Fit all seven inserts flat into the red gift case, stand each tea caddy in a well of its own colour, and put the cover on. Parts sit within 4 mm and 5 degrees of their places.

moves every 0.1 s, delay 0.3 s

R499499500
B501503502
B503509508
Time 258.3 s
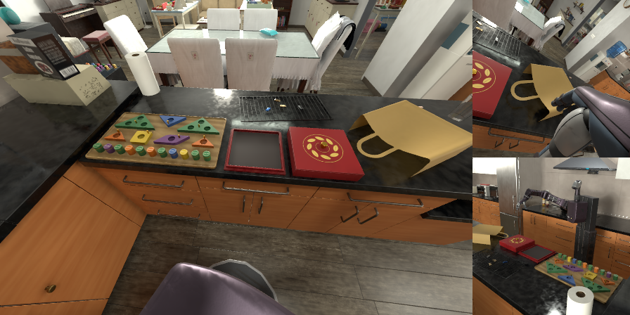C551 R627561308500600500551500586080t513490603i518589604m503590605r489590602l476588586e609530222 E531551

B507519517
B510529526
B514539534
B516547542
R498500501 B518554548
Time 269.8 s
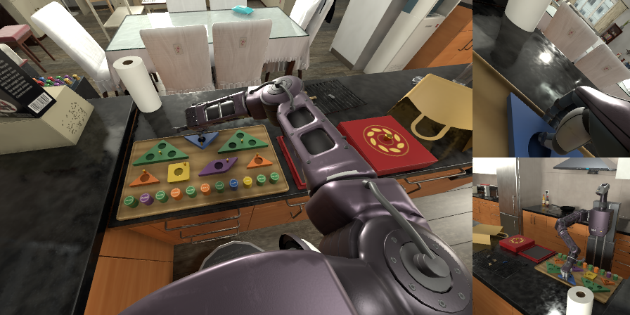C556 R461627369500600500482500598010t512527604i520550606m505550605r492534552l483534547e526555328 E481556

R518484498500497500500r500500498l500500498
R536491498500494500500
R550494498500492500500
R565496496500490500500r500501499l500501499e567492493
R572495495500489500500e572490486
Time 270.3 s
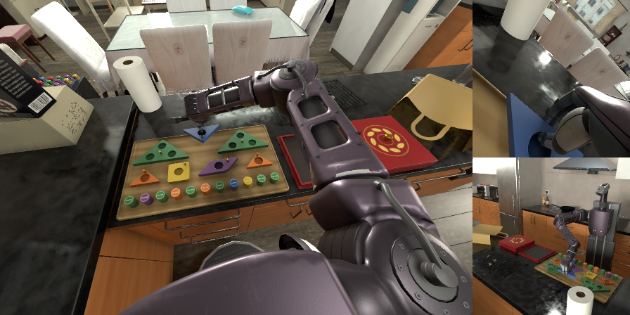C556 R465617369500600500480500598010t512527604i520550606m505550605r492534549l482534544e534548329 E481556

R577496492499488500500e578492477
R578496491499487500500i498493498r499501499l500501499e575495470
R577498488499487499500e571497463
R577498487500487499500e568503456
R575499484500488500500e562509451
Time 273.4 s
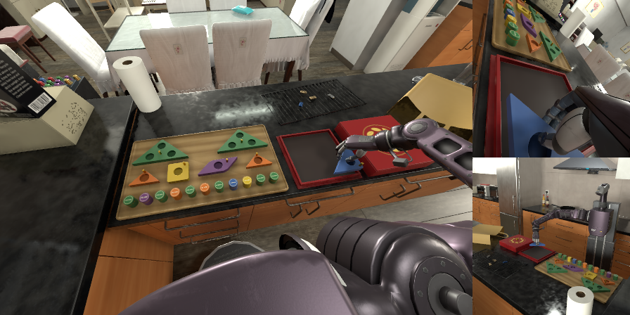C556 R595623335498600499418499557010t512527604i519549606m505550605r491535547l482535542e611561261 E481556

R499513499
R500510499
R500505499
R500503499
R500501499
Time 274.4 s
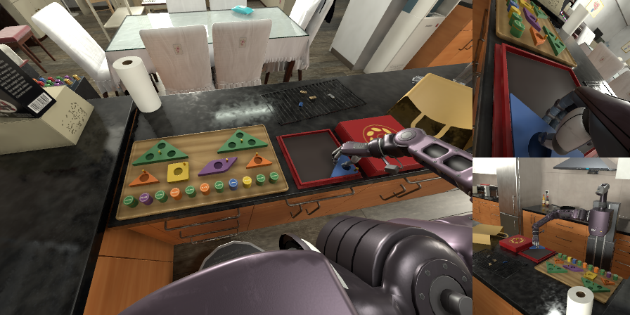C556 R596630334498600499418499557010t512527604i519549606m505550605r491535547l482535542e610562263 E481556

hold
R498499500
hold
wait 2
R499500500t501506499i500496499m500498499
R499501500t499500500i500499500m500499500
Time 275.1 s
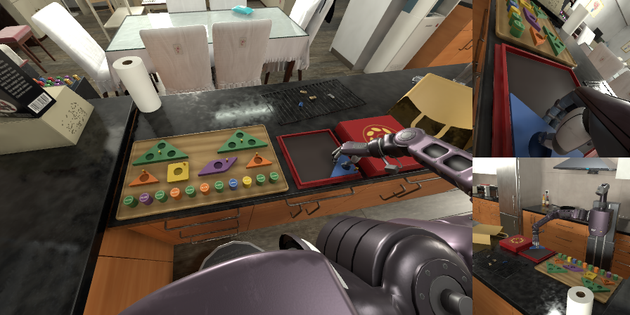C556 R596630334498600499418499557010t512527604i519550606m505550606r491536547l482535542e610562263 E481556

R499500500t500498500i500502500m500502500
R499499500t500496500i500504500m500505500
R499495500t500490499i500513499m500512499r500500501l500499501
R499490500t500489500i500513499m500512500r500497503l500498504
R499482499t500494500i500509499m500508500r500498505l500499503
R498476499i500503500r500499503l501499505
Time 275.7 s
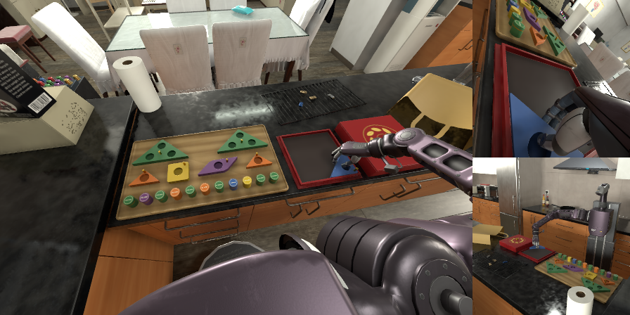C556 R596630334498600499418499557017t512523604i520553606m506553606r491536547l482535542e610562263 E481556

R491477500500501500500r500500502
R481483501500503500500i500499500r500501503l501499503
R466491501500506500500
R453494501500509500500r500500503l500500502e501497495
R440495502500512500500m500499500l500500501e500496502
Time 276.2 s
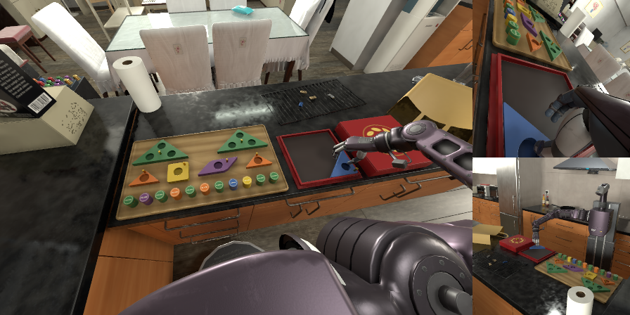C556 R594621334498600499418499557035t512516604i520564605m506563605r492534552l482533548e611561260 E481556

R433495502500513500500e500492509
R428495502500514500500e498490521
R426497502500514500500e496491531
R426497502500514500500
R427498502500514500500
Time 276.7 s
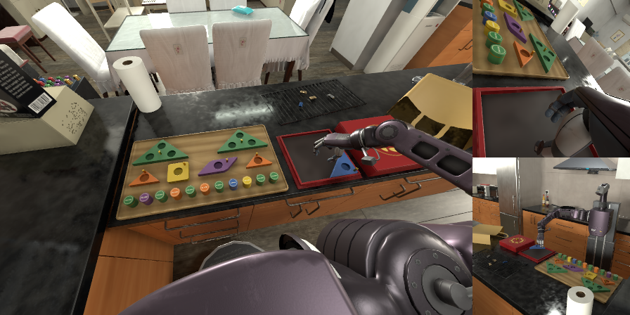C556 R570619335499600499429500570034t512516604i520563605m506563605r492534555l482533550e611558262 E481556

R428499502500515500500
R427499503500515500500
R428500503501515501500
R427501503501515501500
R428503502500514501500
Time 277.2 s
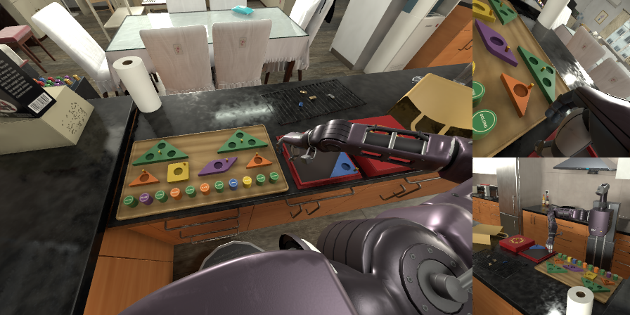C556 R536618336500600499446501584034t512516604i520563605m506563605r492534555l482533550e602552289 E481556

R427503502500514500500e423504562
R431503502500514500500e420501551
R436503501501513500500e420495539
R446504500501510500500
R457503500501508500500
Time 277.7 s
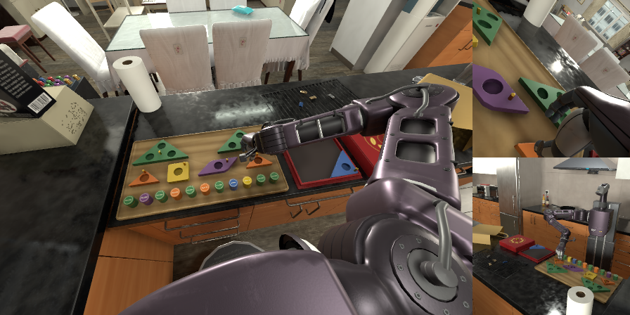C556 R502619337500600499467500594034t512516604i520563605m506563605r492534555l482533550e570552320 E481556

R472504499500505500500
R483502500500503500500
hold
R497500499
hold
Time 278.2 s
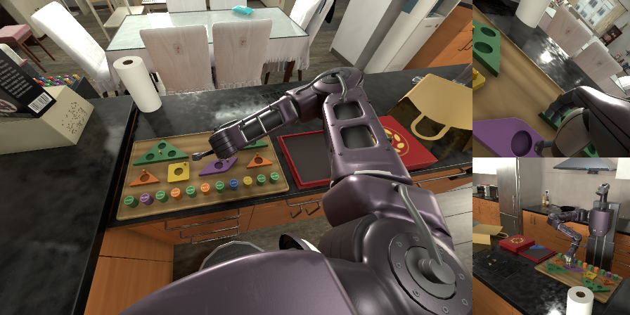C556 R482621338500600500481500598034t512516604i520563605m506563605r492534555l482533550e548553328 E481556

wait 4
R500500499
hold
hold
R500507498t500505500i500496500m500495500e496500500
R500514498500501500500e492499501
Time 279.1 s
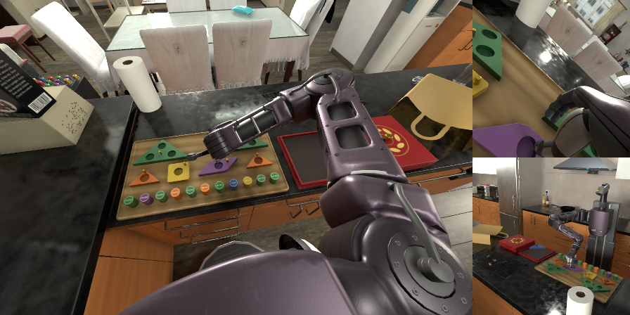C556 R480622338500600500481500598034t512516604i520563605m506563605r492534555l482533550e547553328 E481556

R499520498i500496500m500494500e489497502
R499520499t500504500i500496500m500494500e488497502
R499515500t500504500i500496500m500494500
R500511500t500504500i500496500m500494500
R500505499t500504500i500496500m500494500
Rt500504500i500495500m500494500
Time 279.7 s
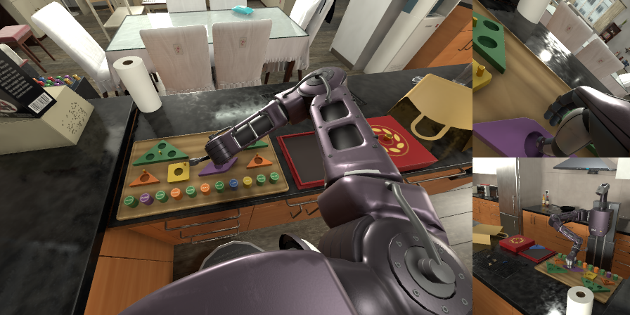C556 R481629337500600500482500598022t512521604i520557605m506555606r492534555l482533550e543553329 E481556

Rt500504500i500495500m500494499
Rt500504500i500495500m500494499
Rt500499500i500495500m500499499
Ri500495500
Ri500495500
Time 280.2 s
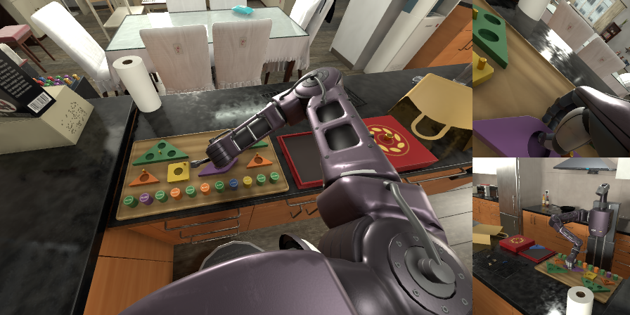C556 R481631337500600500482500598009t513526605i520550605m506547606r492534555l482533550e543554329 E481556

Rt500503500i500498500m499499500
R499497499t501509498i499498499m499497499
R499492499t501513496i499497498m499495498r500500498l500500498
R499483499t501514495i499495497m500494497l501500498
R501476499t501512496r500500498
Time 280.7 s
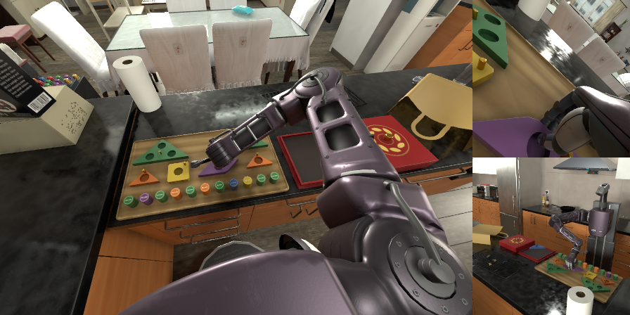C556 R481631337500600500482500598008t513525605i520545606m505546605r492534555l482533550e543553329 E481556

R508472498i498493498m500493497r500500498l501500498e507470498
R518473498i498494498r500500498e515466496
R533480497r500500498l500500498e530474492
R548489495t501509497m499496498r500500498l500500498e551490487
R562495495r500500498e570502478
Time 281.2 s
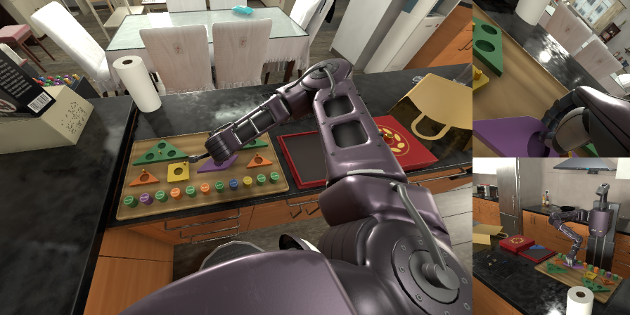C556 R482622337500600500482500598005t513528604i520546605m506545605r492534552l483533547e546544328 E481556

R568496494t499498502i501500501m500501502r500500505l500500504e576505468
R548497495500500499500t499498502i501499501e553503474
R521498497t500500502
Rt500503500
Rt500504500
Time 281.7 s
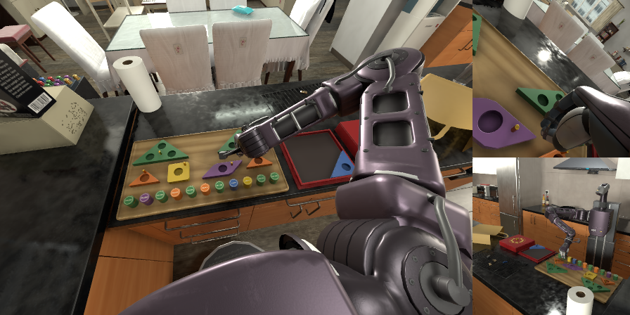C556 R508617336499600500482500598000t513533603i519543605m505542604r492533553l482533548e574542317 E481556

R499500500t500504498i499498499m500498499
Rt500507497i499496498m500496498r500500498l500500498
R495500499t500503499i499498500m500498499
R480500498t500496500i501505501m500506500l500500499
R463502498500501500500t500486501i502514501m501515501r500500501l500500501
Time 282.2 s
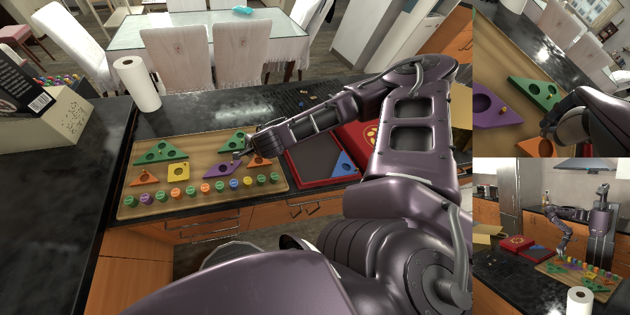C556 R510617335500600500482500598000t513535604i520542605m505542605r492534556l482533550e575542317 E481556

R446507498t500482501i501517501m500517501e440504526
R440511497500501500500t500485500i500516499m500515500e434507524
R450511496r500500501l500500501e443507516
R468508497i499505499e464503508
R486503498e483498503
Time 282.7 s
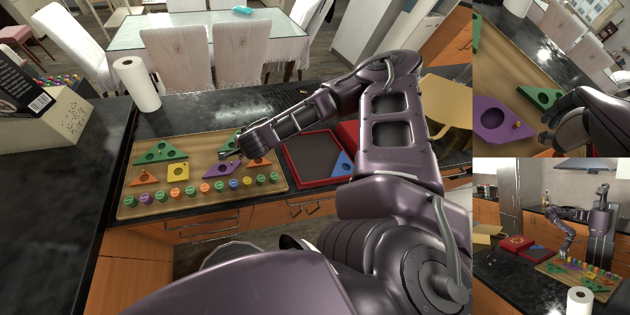C556 R496619335500600500483500599023t513521605i521556606m506556606r492534555l482533549e555544326 E481556

hold
hold
hold
R499507499500501500500t500505500i500496500m500495500
R499515499
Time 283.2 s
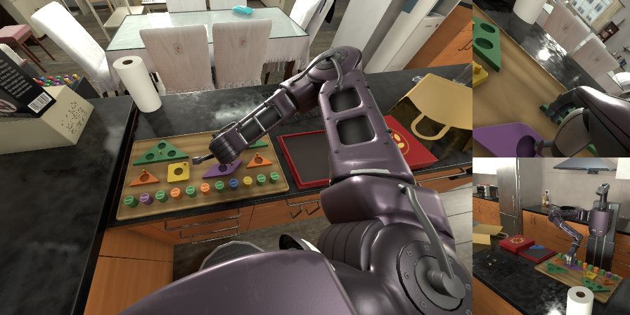C556 R485621334500600500484500599034t513516604i520563605m506562605r492534556l482533550e545544328 E481556

R500520499t500505500i500496500m500495500
R500520499t500504500i500496500m500495500
R500516499t500503500i500496500m500495500
R499512499t500503500i500496500m500495500
R499506499t500504500i500496500m500495500
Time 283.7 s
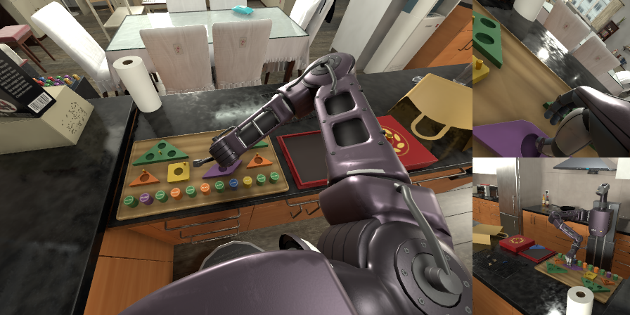C556 R485627334500600500484500599024t513521604i520559605m506557605r492534556l482533550e544549328 E481556

Ri500496500m500495500
R500500499t500504500i500496500m500495500
Rt500504500i500496500m500495500
Rt500504500i500496500m500495500
Rt500499500i500495500m500500499
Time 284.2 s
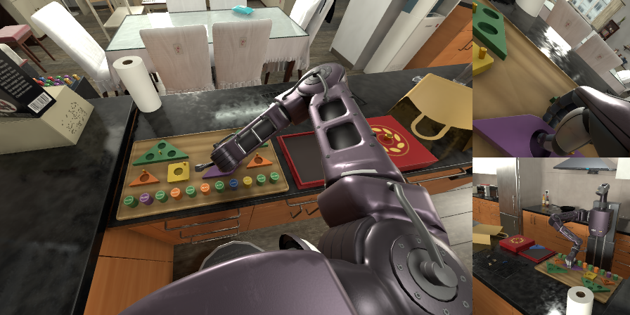C556 R485631334500600500484500599011t513526604i520552605m506549605r492534556l482533550e544552329 E481556

Ri500495500
R499499499i500495500m499500499
R499496499t500505499i499499499m499498499
R499491499t500510498i499498499m499496499r500500499l501500499
R500483499t501515496i499497498m500494498r500500497l501500498e502487499
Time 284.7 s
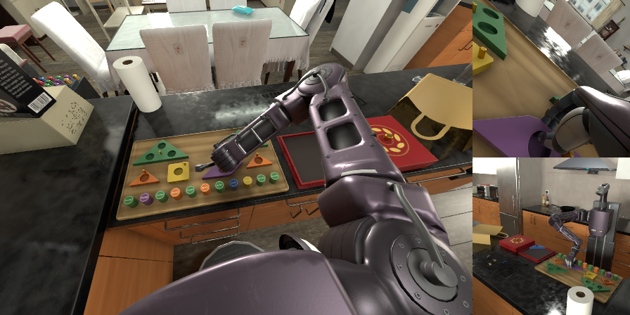C556 R485631334500600500484500599008t513526605i520547606m506547605r492534556l482533550e544552329 E481556

R501476499i499495498e506480499
R507473501i499494497m500493497l501500498e512478497
R517473504r500500498l500500498e523479494
R533481509i499494498r500500498l500500498e540483490
R547488513r500500498l500500498
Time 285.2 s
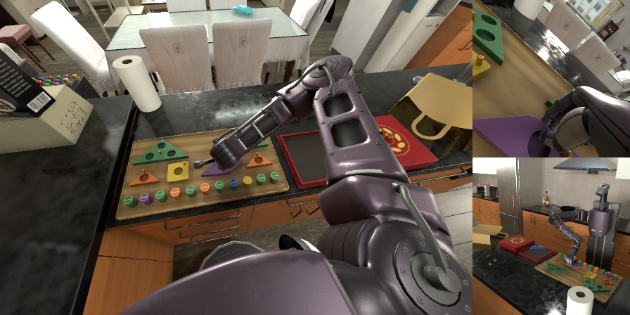C556 R485624334500600500484500599005t513528604i520547605m506546605r492534553l483533548e546545328 E481556

R560494514500499500500
R567496513r500500498l500501498e580509462
R570496510e584523449
R572497506e580530438
R574498501r500501498l500501499e570525430
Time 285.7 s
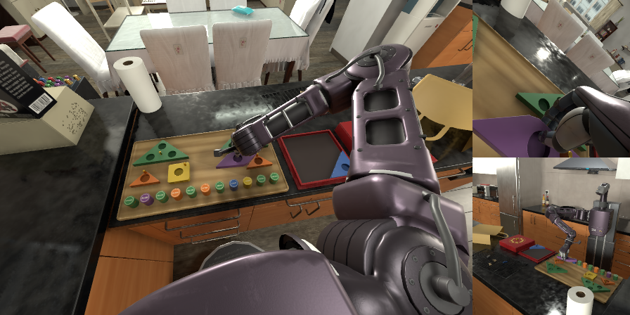C556 R505618340500600500484500599005t513528605i520546605m506546605r492533551l482533545e573542319 E481556

R572500495
R572501490
R571502485
R568504481500499499500r499501499l500501499
R562505479
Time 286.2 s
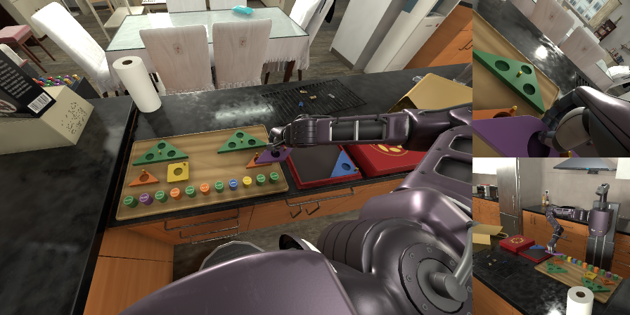C556 R539617341500600500483500599005t513528605i520546605m506546605r492534548l482535544e604553287 E481556

R552507481
R540507485
R527506490500500500500
R516504494
R507502497
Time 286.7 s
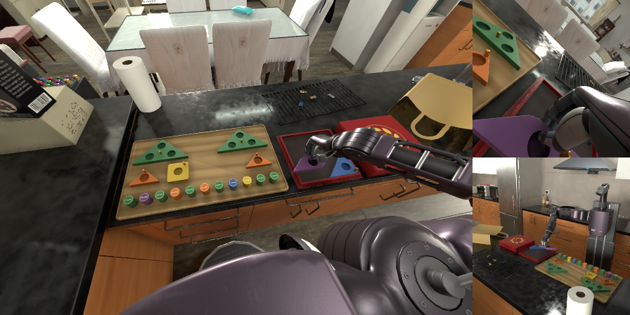C556 R568619333500600500482500598005t513528605i520546605m506546605r491535547l482536543e612557257 E481556

R502501499
hold
hold
hold
hold
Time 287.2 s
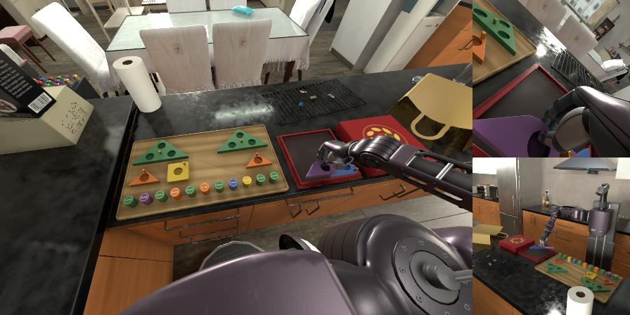C556 R575620331500600500482500598005t513528605i520546605m506546605r491535547l482536543e612556253 E481556

R497500501
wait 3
R499503502499499497500
R499506504497498495500
R498510503497498495500e499502513
R498512501e499502509
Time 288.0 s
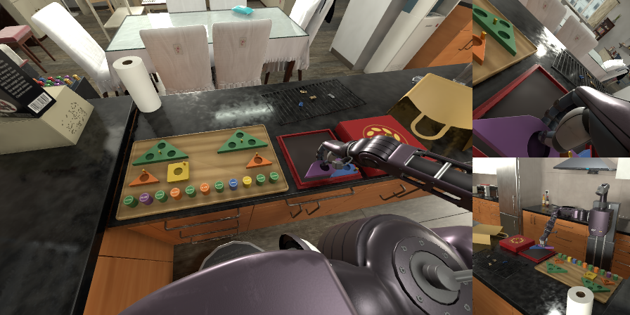C556 R574621331501600500482500598005t513528605i520546605m506546605r491535547l482536543e612556254 E481556

R499513500e499504505
R499514499
R500513499t502512496i498495498m499493496r500501500
R499510499
R500506499
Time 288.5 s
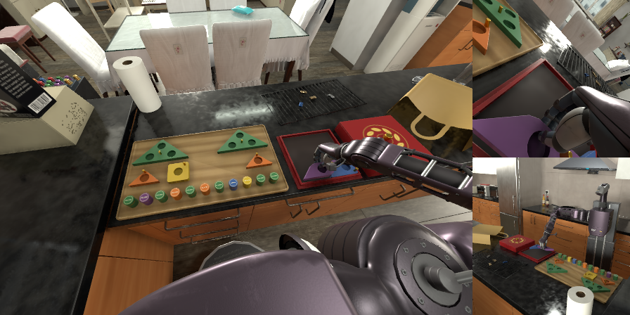C556 R574627332505600497480504598005t513528605i520546605m506546605r491535547l482536543e612557258 E481556

R500503499
hold
hold
hold
hold
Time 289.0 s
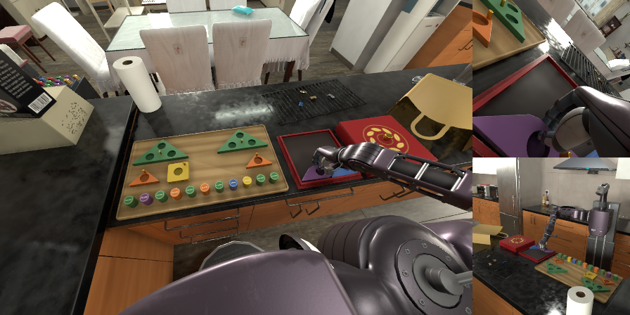C556 R575630331505600497480504598005t514528605i519547605m505546605r491536547l482536543e612557259 E481556

hold
R500500499
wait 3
R499501500t500506498i500497499m500496498
Rt501500500i500499500m500499500
Rt500498500i500502500m500502500
R499499500t500496500i500505500m500504500
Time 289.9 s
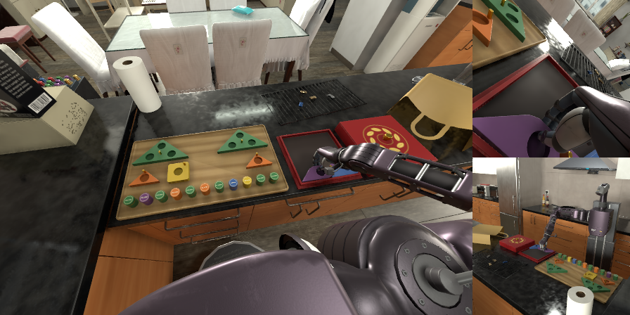C556 R575630331505600497480504598005t513528604i519547605m505546605r491536547l482536543e612557259 E481556

R499495500t500490500i501512500m500513500r500500501l500499501
R499490500t500490500i500512500m500513500r500497503l501498503
R499482500t499495500r500498505l501497504
R498477500r500499503l500499504
R492477501500503500500r500500502
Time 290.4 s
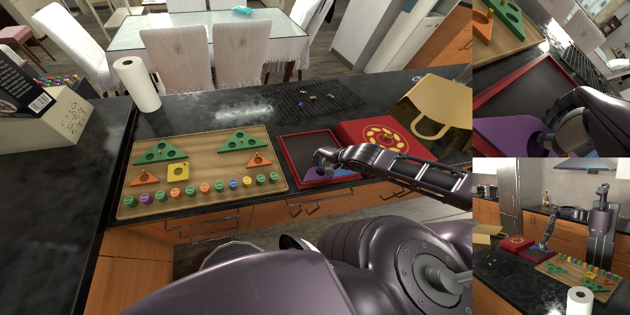C556 R575629331505600497480504598021t513521605i520555605m506554605r491536548l482535543e612557258 E481556

R484483503500506500500r500500502l500499502
R471489506501512500500l500500501
R459492509501517501500r500500502l501500501
R448493512502522501500r500500502l501500501
R443494513502524501500l501500501
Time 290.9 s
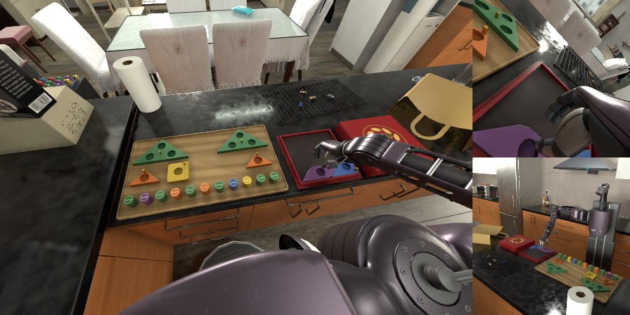C556 R572620332505600497485503599030t512518605i520560605m505561605r492534553l482533548e611556260 E481556

R449497511502522501500l500500501
R458500508501518501500r500500501
R463502506500515501500
R463502506500515501500
R458503508501518501500e433454567
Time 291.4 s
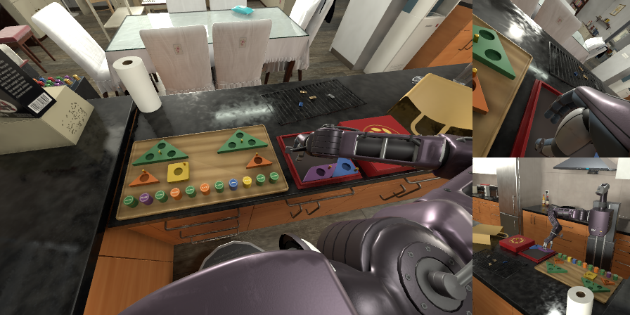C556 R549618336502600499519501598030t512518605i520560605m505561605r492534555l482533550e602552291 E481556

R456503510502520500500e419450564
R460504510501519500500e423464547
R466505506500515501500e442485529
R477504503500510501500e464495516
R486503501501506501500e478500509
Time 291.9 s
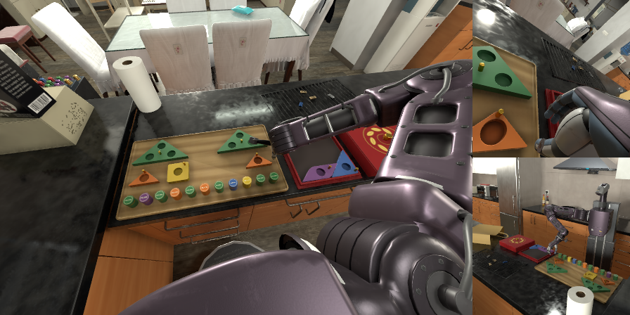C556 R530620340501600500546500589030t512518605i520560605m505561605r492534555l482533550e572537318 E481556

R493501500e490500504
Re496500501
hold
hold
hold
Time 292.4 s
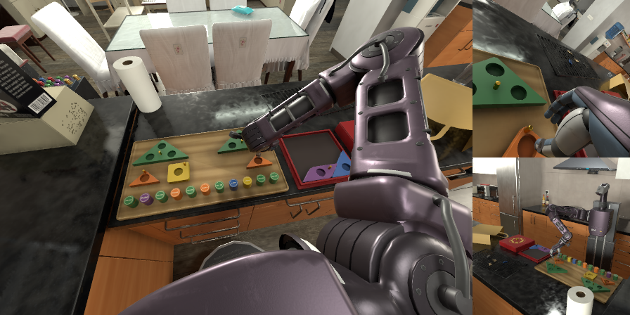C556 R522622342500600500557500582030t512518605i520560605m505561605r492534555l482533550e561536323 E481556

hold
hold
R500499499
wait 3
R499507499t500506500i500495500m500496501
R500514499
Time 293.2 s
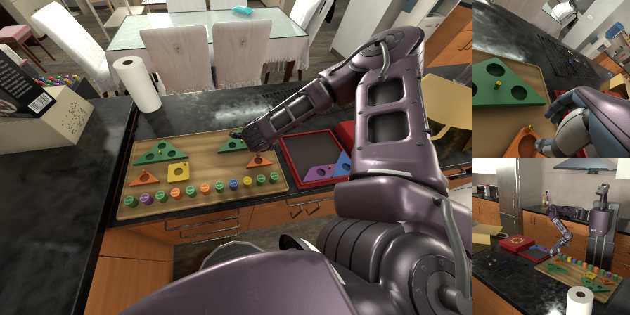C556 R522621342500600500557500582030t512518605i520560605m505561605r492534555l482533550e561535323 E481556

R500520499t500506500i500495500m500495500
R500520499t500505500i500495500m500494500
R499516499t500504500i500495500m500494500
R499511499t500505500i500495500m500495500
Rt500505500i500495500m500494500
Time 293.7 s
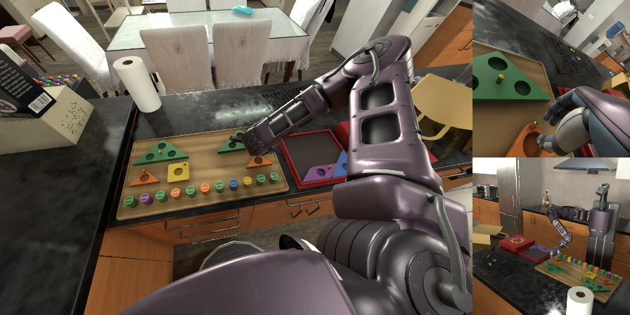C556 R522628342500600500557500582017t513525605i520554605m505555605r492534555l482533550e560540324 E481556

R499502499t500505500i500495500m500494500
Rt500506500i500495500m500494500
Rt500506500i500495500m500494500
Rt500503499i500497500m500498499
Rt501507497i499497498m499496497r500500499
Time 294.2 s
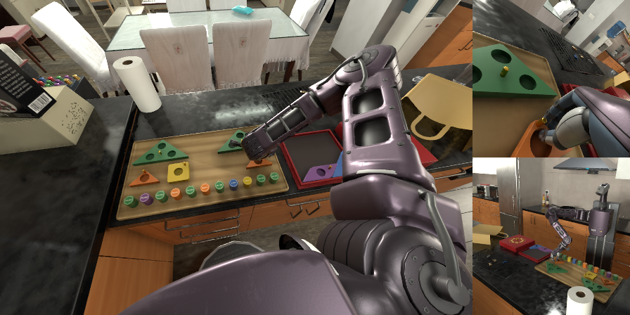C556 R522631342500600500557500582002t513531605i520547606m506546606r492534555l482533550e559543325 E481556

Rt501512495i499496497m499495496r500500498l500500498
R500499499t501514494i499495497m499494496r500500497l501500498
R500496499t501513495m500494497
R500491499r500500498l501501498
R499483500r500500498
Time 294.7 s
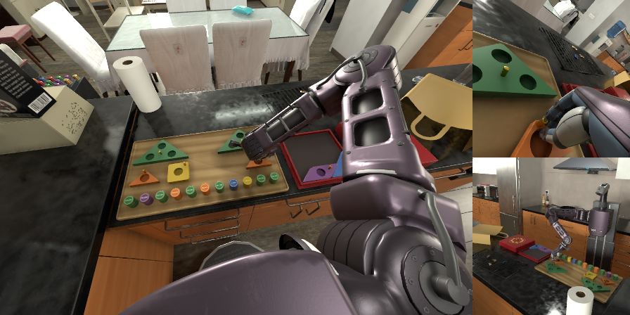C556 R522631342500600500557500582001t513532604i520546605m505546605r492534553l482533548e559543325 E481556

R499476501500499499500e507483495
R502472508500496499500r500500498l500500498e511478492
R506474518500493499500e518479489
R513482534500487500500e526487486
R518490547500480500500r500501498l500500498e537503483
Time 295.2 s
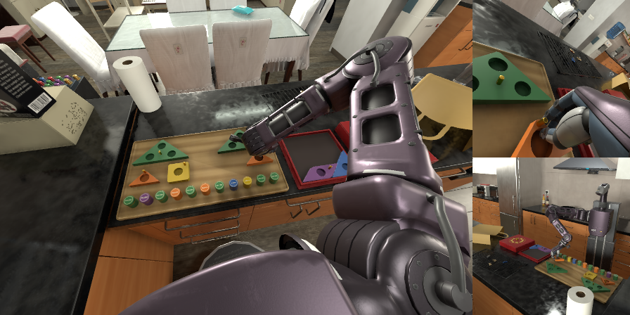C556 R523623343500600500555500583001t513532604i520546605m506546605r492534551l482534546e562536323 E481556

R525494559500474500500e546517479
R530495562500470500500e545528478
R536496559500469500500e540528477
R539496550501468500500r500501499l500501500e531526480
R543497539501468500500e527523480
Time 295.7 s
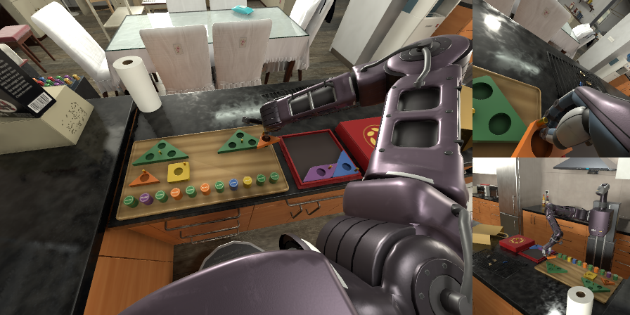C556 R531617365500600499525501597001t513532604i520546605m506546605r492534548l482534543e578539315 E481556

R546498527501468501500e521516483
R549500514501470501500e520511481
R548500505502472501500
R550500494502473500500
R555501485501471500500
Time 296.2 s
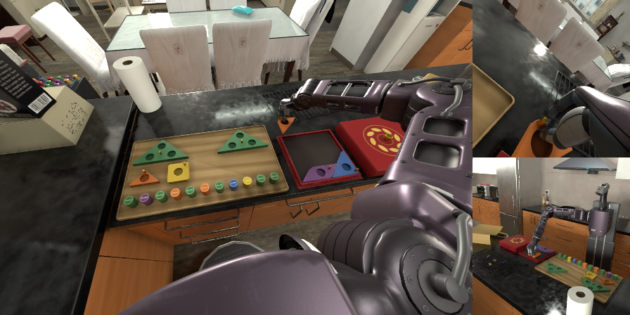C556 R552617382500600498475502597001t513532604i520546605m506546605r492535548l482535543e589548306 E481556

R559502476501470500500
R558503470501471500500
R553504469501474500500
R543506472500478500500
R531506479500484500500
